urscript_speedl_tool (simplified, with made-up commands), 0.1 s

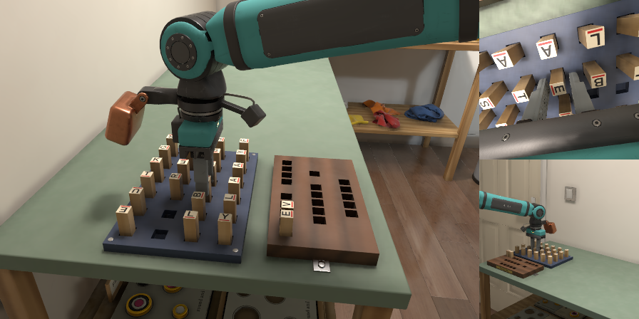R -57 336 526, 0 100 0, -12 0 -99, 30. Camera 371, 0 49 87, 100 -1 0

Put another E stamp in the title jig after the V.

speedl(in_tool([-0.003, -0.005, -0.003, 0.00, 0.00, 0.00]), a=5)
rq_move(255)
